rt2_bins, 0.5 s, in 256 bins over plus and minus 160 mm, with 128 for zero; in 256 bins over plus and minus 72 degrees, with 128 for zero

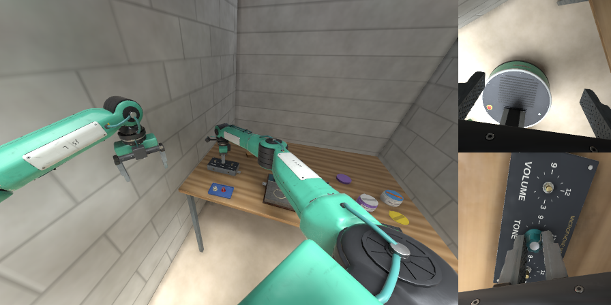R 786 -453 72, 0 1 -100, 86 -50 0, 18. L 615 -42 309, 0 0 -100, 0 -100 0, 110. Camera 127 -51 656, 68 -46 -56, -56 -83 0

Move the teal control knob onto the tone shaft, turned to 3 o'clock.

0 129 127 125 128 128 129 255 128 128 128 128 128 128 0
